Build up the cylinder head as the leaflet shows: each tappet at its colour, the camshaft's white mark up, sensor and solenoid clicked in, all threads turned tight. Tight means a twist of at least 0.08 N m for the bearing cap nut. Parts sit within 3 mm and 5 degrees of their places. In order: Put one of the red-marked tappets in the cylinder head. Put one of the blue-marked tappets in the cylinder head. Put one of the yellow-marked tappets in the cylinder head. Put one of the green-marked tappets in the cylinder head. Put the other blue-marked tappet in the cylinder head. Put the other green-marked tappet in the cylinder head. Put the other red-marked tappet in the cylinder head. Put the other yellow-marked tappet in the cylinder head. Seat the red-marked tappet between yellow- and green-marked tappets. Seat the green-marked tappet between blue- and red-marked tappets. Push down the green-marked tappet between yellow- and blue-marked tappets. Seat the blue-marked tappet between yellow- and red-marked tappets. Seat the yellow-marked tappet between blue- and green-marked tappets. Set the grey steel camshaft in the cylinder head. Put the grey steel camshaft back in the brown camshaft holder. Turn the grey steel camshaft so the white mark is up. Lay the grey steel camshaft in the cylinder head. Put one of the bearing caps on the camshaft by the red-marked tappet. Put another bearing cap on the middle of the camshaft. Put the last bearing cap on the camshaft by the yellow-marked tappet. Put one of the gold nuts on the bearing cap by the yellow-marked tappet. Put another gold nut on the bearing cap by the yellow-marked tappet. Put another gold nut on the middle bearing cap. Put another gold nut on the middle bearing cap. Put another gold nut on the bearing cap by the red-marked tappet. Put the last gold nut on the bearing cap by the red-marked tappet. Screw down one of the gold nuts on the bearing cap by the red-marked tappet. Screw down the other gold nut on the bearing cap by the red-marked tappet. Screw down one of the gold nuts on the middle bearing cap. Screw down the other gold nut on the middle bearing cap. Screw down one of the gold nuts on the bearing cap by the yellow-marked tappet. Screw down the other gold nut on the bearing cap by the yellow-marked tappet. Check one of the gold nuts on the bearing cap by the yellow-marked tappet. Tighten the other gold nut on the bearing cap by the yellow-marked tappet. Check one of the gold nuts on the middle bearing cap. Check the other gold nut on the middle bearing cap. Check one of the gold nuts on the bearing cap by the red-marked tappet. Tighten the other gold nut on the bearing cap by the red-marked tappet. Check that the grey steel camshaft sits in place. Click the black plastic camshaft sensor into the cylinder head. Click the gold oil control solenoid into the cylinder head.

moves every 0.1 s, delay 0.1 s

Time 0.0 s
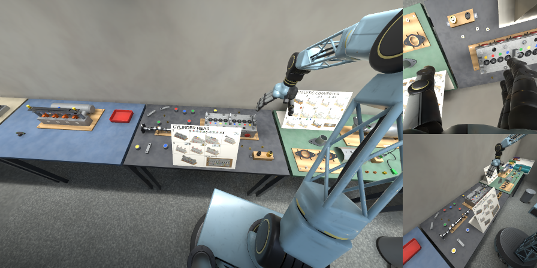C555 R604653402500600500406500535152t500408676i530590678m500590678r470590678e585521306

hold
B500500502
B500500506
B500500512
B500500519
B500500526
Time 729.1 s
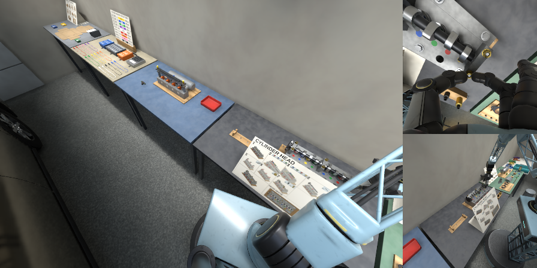C555 R705695299500600500598500481007t500483658i530607670m500513660r470609669e630537293

R499502500500517500500i500493504r500498501
R499502500499517500500i500496502r500497502e496505513
R499502500500517500500
R499502500500516500500i500498500m500471479
R499502499500515501500
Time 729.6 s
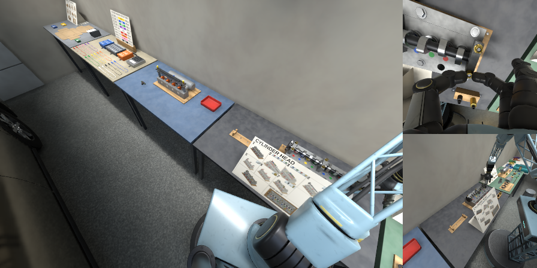C555 R705694299500600500588500452007t500483658i530599675m500513661r470604673e628539297

R499502500500510501500i500497501r500501499
hold
hold
Rt500513492m500477485r500499501
Rt500505498m500491496r500499501
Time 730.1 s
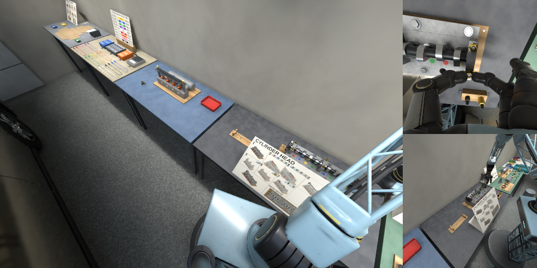C555 R705694299500600501580501440007t500483658i530595676m500513660r470604672e627539299

Rt500499500i500501500m500499500
Rm500501500
Rt500499500
Rt500498500m500501500
Rt500496500m500503500
Rt500492500i500509495m500508500r500507495
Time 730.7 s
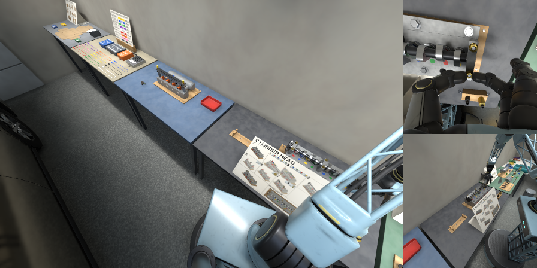C555 R705695299500600501580501440010t500482658i530596676m500515660r470603673e627539299

R500501500i500516491m500509500r500514490
Rt500497500i500516490m500506500r500515489
Ri500516489m500501500r500513490
Ri500513490r500509493
Ri500510492r500506495
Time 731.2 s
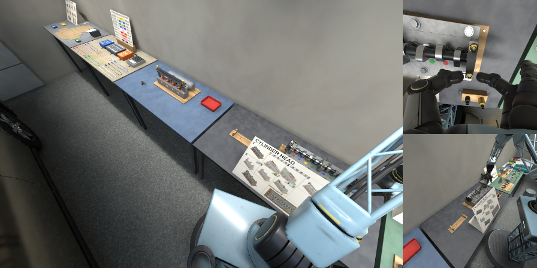C555 R705695299500600500580501440025t500475658i530614665m500523661r470618662e627540299

hold
Rr500501499
Ri500502499r500503498
hold
Rr500501498
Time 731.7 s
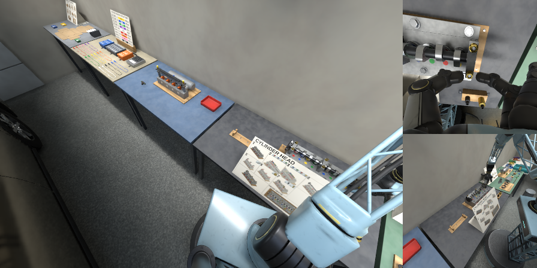C555 R705695299500600500580501440024t500475658i530625657m500522660r470623658e627540299

Rr500501499
Ri500502498
hold
hold
R499492500
R498484501500498500500
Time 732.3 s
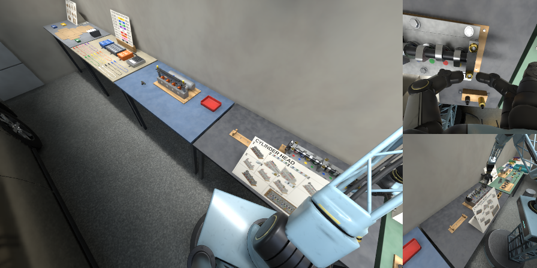C555 R705695299500600500580501440024t500475658i530623659m500522660r470625656e627540299

R493477506500492499500
R488476511499485500500
R483481515499476500500
R481488517500470500500
R482494516500466500500
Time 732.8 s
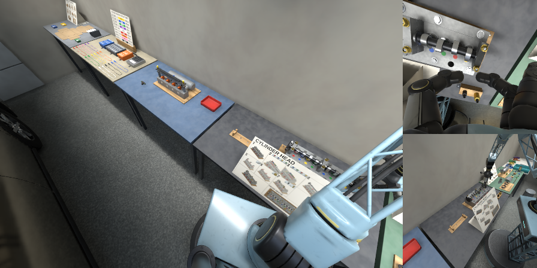C555 R700685303500600500591500459024t500475658i530623659m500522660r470625656e620532296

R483498515500465500500
R483502515500465501500
R484503515500465501500
R485503514500465500500
R485503513500465500500
